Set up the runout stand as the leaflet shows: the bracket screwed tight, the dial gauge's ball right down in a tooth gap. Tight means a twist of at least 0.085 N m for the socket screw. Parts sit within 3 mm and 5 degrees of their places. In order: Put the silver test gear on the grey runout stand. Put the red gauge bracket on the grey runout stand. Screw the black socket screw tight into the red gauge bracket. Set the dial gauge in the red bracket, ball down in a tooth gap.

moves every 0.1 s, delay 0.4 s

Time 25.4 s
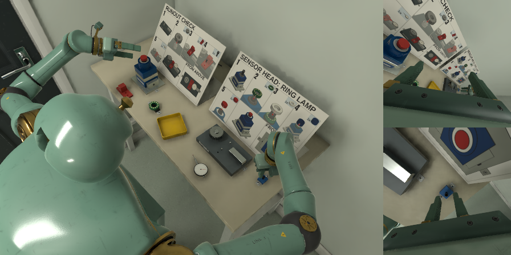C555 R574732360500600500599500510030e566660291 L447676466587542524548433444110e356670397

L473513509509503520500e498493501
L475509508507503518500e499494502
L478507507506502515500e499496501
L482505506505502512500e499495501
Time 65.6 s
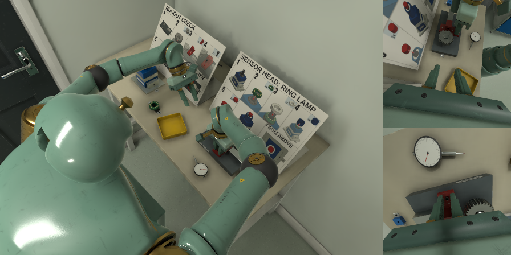C555 R531733388500600499434501575017e545649323 L504708429536582456423500437035e419668422

hold
hold
hold
R500500500500504500500
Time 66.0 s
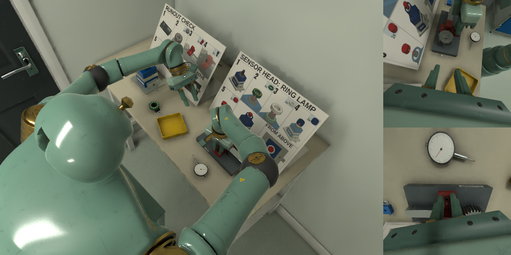C555 R531733388500600500420500561017e545649323 L504708429536582456423500437035e419668422

R500500500500522500500
R500500500501542500500
R500500500501552500500
R500500500501554500500
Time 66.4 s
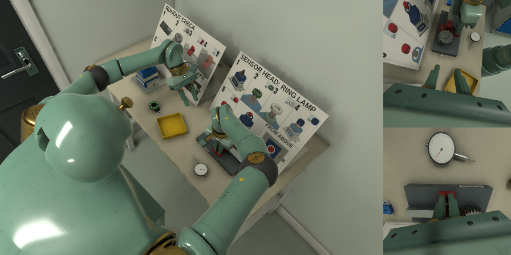C555 R531733388500600499421501561009e545649324 L504708429536582456423500437035e419668422

R500500500500554500500
R500500500500554500500
R500500500501553499500e502508497
R500500500501554499500
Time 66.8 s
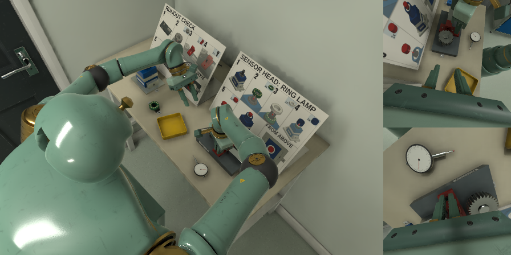C555 R531733388500600499469501595009e545650323 L504708429536582456423500437035e419668422

R500500500501554500500
R499500500501554500500
R499500500501554500500
R499500500501554500500
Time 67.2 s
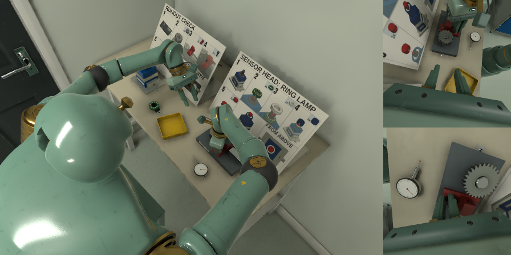C555 R531733388501600499546501589009e546652323 L504708429536582456423500437035e419668422

R499500500500554500500
R499500500500554500500
R499500500501554500500
R499500500501554499500
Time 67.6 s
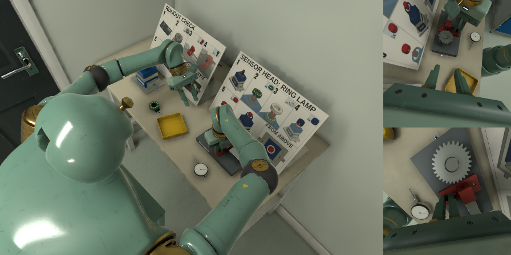C555 R531733388500600499596500529009e546654322 L504708429536582456422500437035e419668422

R499500500500554500500
R499500500500554500500
R499500500501554500500
R499500500501554500500e499512497
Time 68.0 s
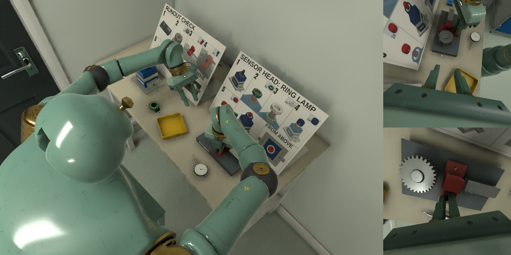C555 R531733388500600499582499443009e546657321 L504708429536582456423500437035e419668422

R499500500501553500500
R499500500500554500500
R499500500501554500500
R499500500501554500500
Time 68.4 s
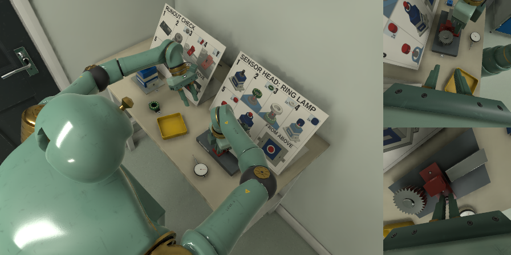C555 R531733387501600499517499401009e546661320 L504708429536582456423500437035e419668422

R499500500501553500500
R499500500501554500500
R499500500501554500500
R498500500501550500500
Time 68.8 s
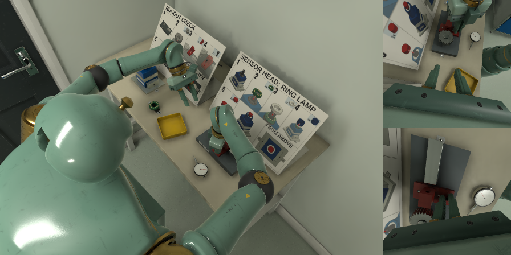C555 R531733387501600499450500414009e546664319 L504708429536582456423500437035e419668422

R498500500501531500500
R498500500500511501500
R499500500500502501500
hold
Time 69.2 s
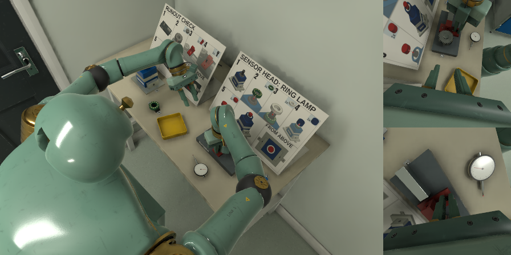C555 R531733387501600499403501475009e545668318 L504708429536582456423500437035e419668422

R499500500500499500514
R499500500500499500507
hold
hold
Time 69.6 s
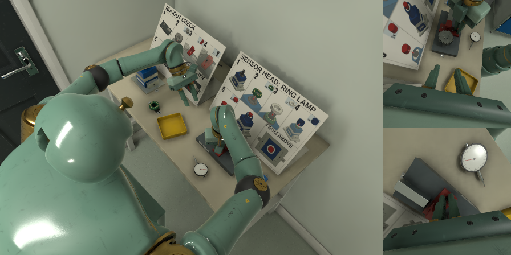C555 R531733387500600499400500494009e544669318 L504708429536582456423500437035e419668422

R500500500501496500500
R499500500500477500500
R499500499500456500500
R500500499499446500500
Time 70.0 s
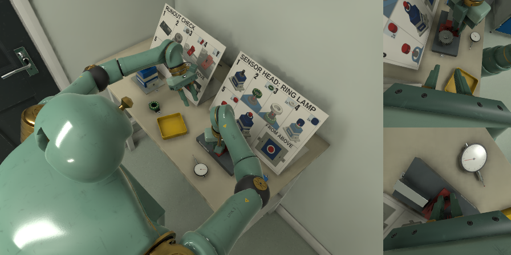C555 R531733388501600499400500494016e544669318 L504708429536582456423500437035e419668422

R501500499499444500500
R500500499499444500500
R500500499500444500500
R500500499500444500500
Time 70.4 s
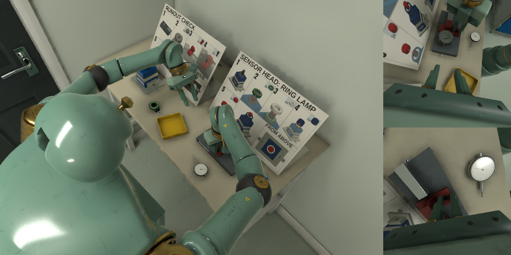C555 R531733388500600500412500453016e545667318 L504708429536582456423500437035e419668422

R500500499500444500500
R500500500499444500500
R501500500499444500500
R500500499500444500500
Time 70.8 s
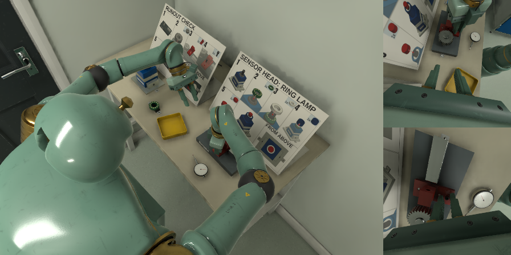C555 R531733388500600499475500403016e546663319 L504708429536582456423500437035e419668422

R499500499500444500500
R499500499499444500500e499496501
R499500500499443500500
R500500500500444500500
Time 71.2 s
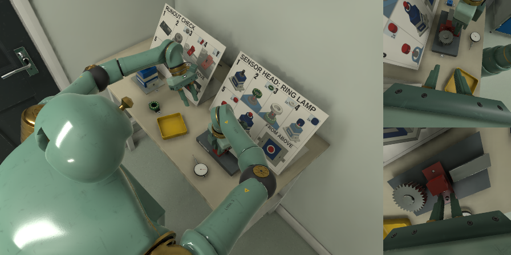C555 R531733388500600499554499416016e546659320 L504708429536582456422500437035e419668422

R500500499500444500500
R500500499499444500500
R500500499499444500500
R500500499500444500500
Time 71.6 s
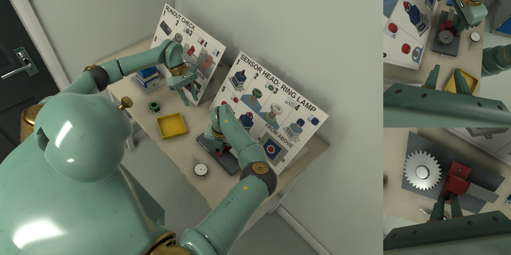C555 R531733388501600499600499494016e546656321 L504708429536582456423500437035e419667421

R500500499500444500500
R501500499499444500500
R500500500499444500500
R500500500499444500500
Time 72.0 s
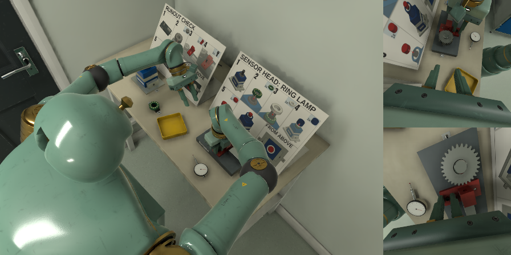C555 R531733388501600499579500561016e546653322 L504708429536582456423500437035e419668421

R500500499499445500500
R499500499500444501500
R499500500500447500500
R499500500499467500500
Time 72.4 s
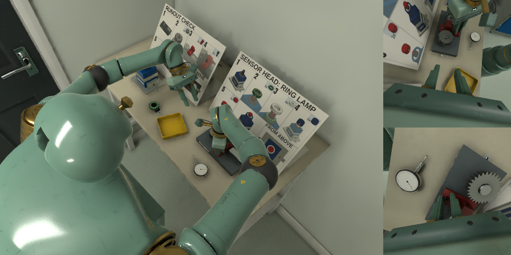C555 R531733388501600499498501600016e545650323 L504708429536582456422500437035e419667421

R499500499499488500500
R500500499
R500500499500500500484
hold
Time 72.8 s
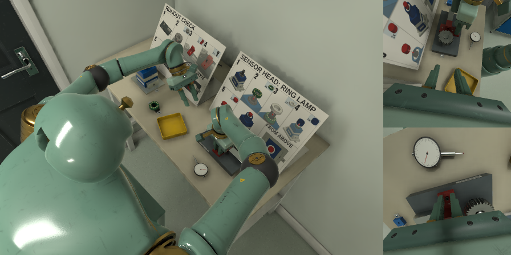C555 R531733388501600500437500577016e545649323 L504708429536582456422500437035e419668421

hold
hold
R500500500500504500500
R500500500500524500500
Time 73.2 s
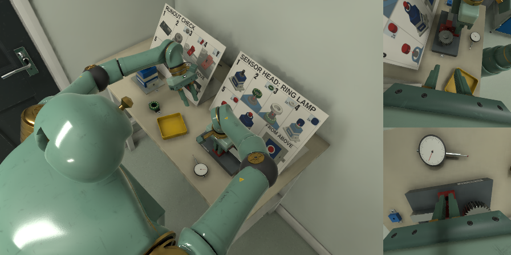C555 R531733388500600499433501574009e545649324 L504708429536582456423500437035e419668421

R500500500501544500500
R500500500501554500500
R500500500501555500500e502508497
R500500500500556500500
R500500500500557500500
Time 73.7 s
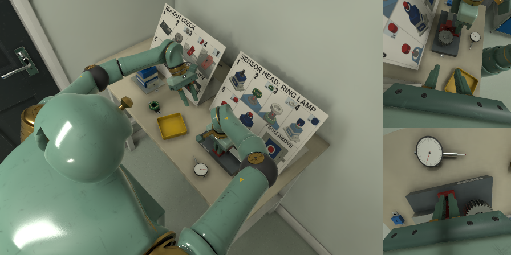C555 R531733388500600499452501588009e545649323 L504708429536582456423500437035e419668421

R500500500501556499500
R500500500501556499500
R500500500501556500500
R500500500501556500500
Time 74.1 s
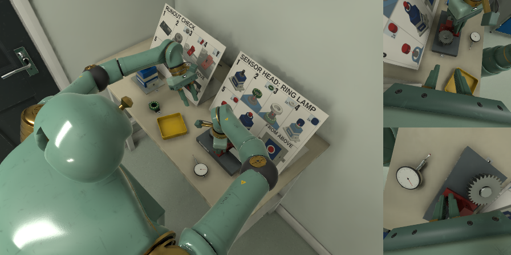C555 R531733388500600499531501595009e545652323 L504708429536582456423500437035e419667421

R499500499501556500500
R499500499500556500500
R499500500500556500500
R499500500500556500500
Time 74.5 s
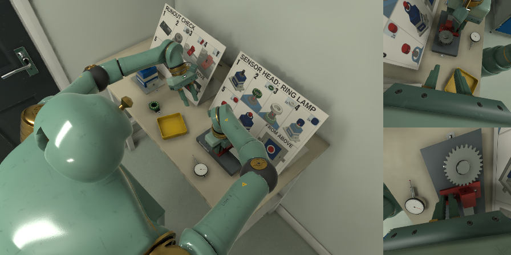C555 R531733388500600499586500550009e546653322 L504708429536582456423500437035e419667421

R499500500501556500500e501510497
R499500500501556500500
R499500500500556500500
R499500500500556500500
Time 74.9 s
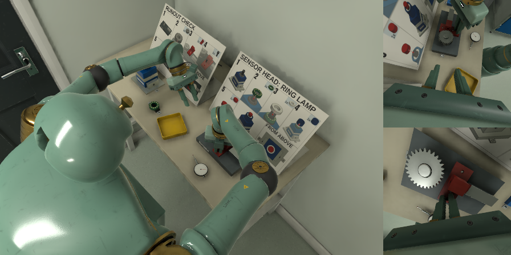C555 R531733388500600499596500471009e546656321 L504708429536582456422500437035e419667421

R499500500501556500500
R499500500501557500500
R499500500501556500500
R499500500500556500500
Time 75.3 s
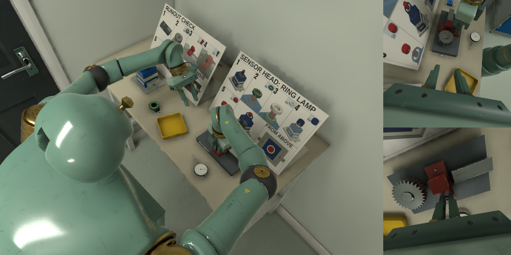C555 R531733388500600499543499410009e546659320 L504708429536582456422500437035e419668422

R499500500500556500500
R498500500501556500500e497513497
R499500500501556500500
R499500500501552501500
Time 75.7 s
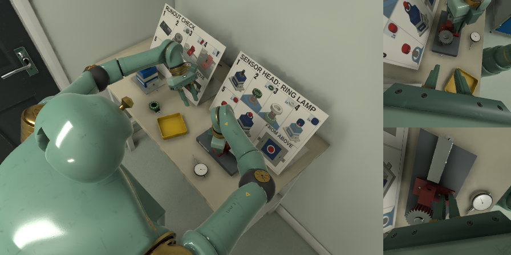C555 R531733387500600499462500407009e546663319 L504708429536582456423500437035e419668422

R499500499500533501500
R499500499500513500500
hold
hold
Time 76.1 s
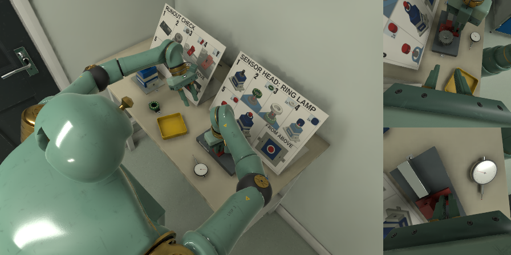C555 R531733388501600499406501465009e545667318 L504708429536582456423500437035e419668421

R499500499500500500514
R499500499500499500510
hold
hold
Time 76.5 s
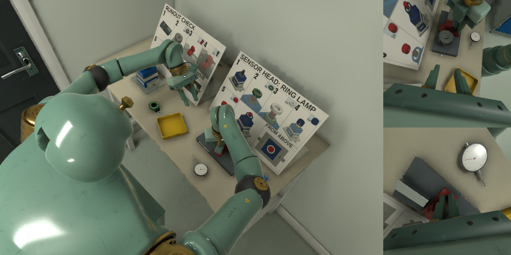C555 R531733388501600499400501494008e544669318 L504708429536582456423500437035e419668422

R499498500
R499491500
R500483500
R500477499499497500500
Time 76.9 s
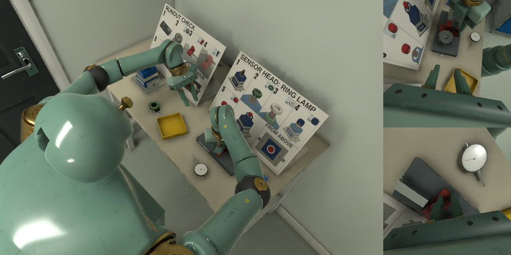C555 R531733388501600499400501493018e544669318 L504708429536582456423500437035e419668421

R500476499498493500500
R500479499498488500500
R500484500497484499500
R500488500496482499500
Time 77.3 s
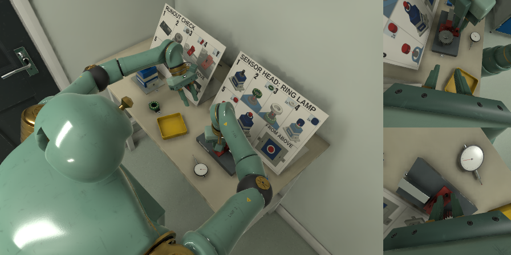C555 R531728388501600499400501493018e545667318 L504708429536582456423500437035e419668421

R499488500496481499504
R500488500497481499500
R500487500497481499504
R500488500497481498500
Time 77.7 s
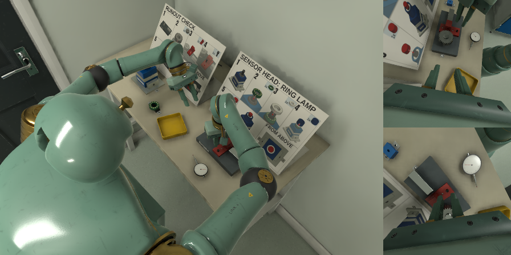C555 R531720388502600496404501474018e546660319 L504708429536582456423500437035e419668421

R499488501497482498504
R499488501497482498500
R499488500498481498505
R500487500498481497500
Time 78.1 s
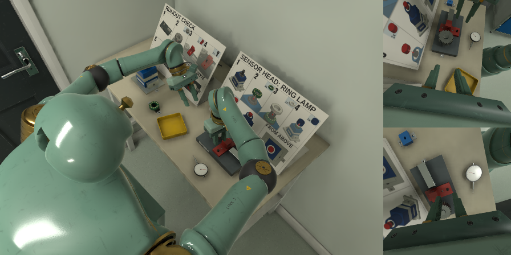C555 R531715388505600492417500445027e545653323 L504708429536582456423500437035e419668421

R499487500498481497504
R497488499498482497500
R497489498498482497505
R496490496498481497500
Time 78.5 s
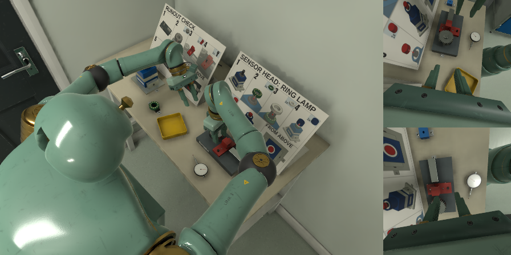C555 R531710388511599491435500424036e544648324 L504708429536582456423500437035e419668422

R495491494498481497504
R495495492498482497500
R494498491499482497504
R494501491499481497500
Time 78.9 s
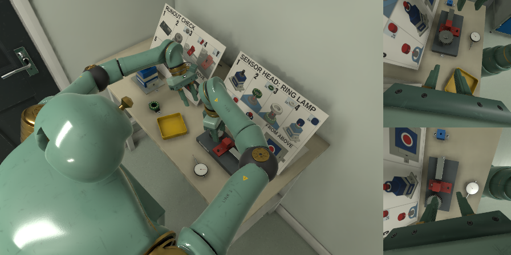C555 R530705388517598492456500410045e544644325 L504708429536582456423500437035e419668421

R495502492499481497505
R495504491500482497500
R495505491500482497504
R495506492500481497500
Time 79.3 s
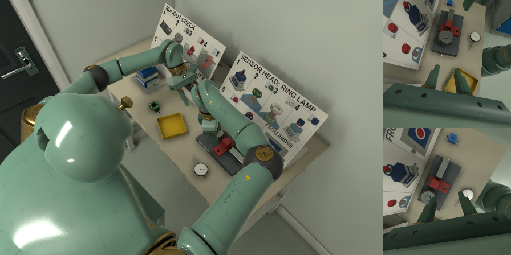C555 R527704384524597497486500401053e546639323 L504708429536582455422500437035e419668421

R496505493500481497505e507503493
R496506492500481497500e507503493
R496507492501482497504
R496507493501482497500
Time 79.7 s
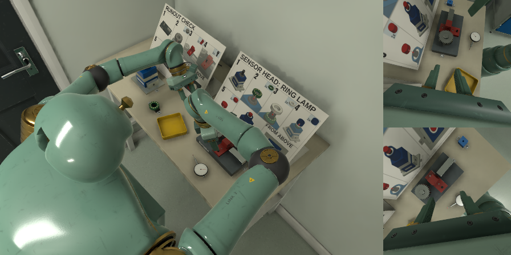C555 R525706381529596504514500401062e549639321 L504708429536582455422500437035e419668421

R495507493501481497504
R496507494501481497500
R496508493502481497505
R496508494502481498500
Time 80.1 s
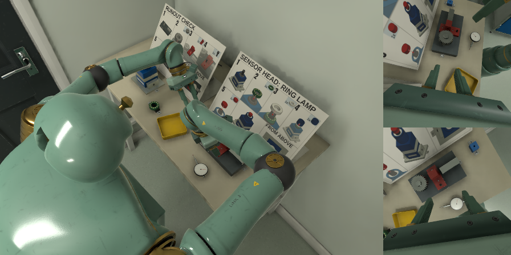C555 R524709378531594513540500408071e552639318 L504708429536582456423500437035e419667421

R496508494502481498504
R496508494502481498500
R496509494502482498500
R495508494503482498500
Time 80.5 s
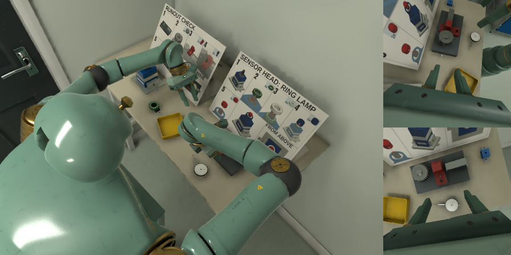C555 R522712376529592524564500423080e555640314 L504708429536582456423500437035e419667421

R495509495503481498500
R496509495503481499500
R496509495503481499500
R495509495503481499500
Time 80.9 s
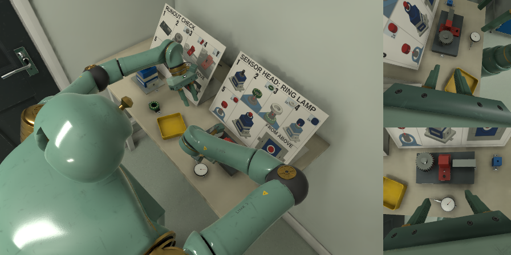C555 R521716374525591533581499441084e557641311 L504708429536582456423500437035e419667421

R495509495503482499500
R495509495503481500500
R496510495503481500500
R496510495503481500500
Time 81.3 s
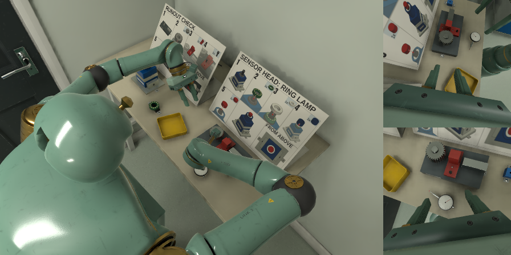C555 R519720371515588544595499470084e562644305 L504708429536582456423500437035e419667421

R495510496503481500500e506504488
R495510496503482501500e505502490
R496510497503482501500e504502491
R497510497503481501500e504501491
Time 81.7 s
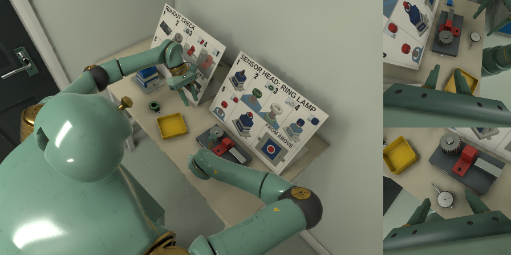C555 R517725370502586551600499497084e565647299 L504708429536582456423500437035e419667421

R497510497503481501500e503501493
R497509498503485501500e502504494
R498506499503489501500e502506493
R499503499501494501500e501504496
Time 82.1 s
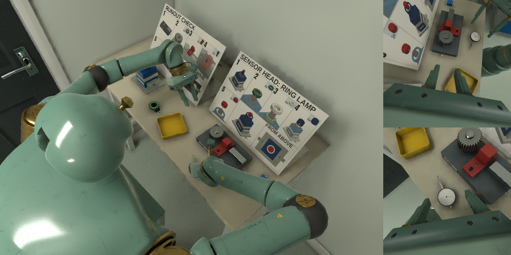C555 R515729369487584553597500525084e567648295 L504708429536582456423500437035e419668422

hold
hold
hold
R498504502500500500496
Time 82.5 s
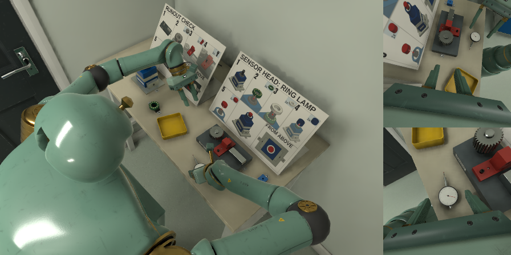C555 R514732368477582552591499541084e567649293 L504708429536582456423500437035e419667421

R497508504500500500487
R497512506
R498514506500500500495
R499513504
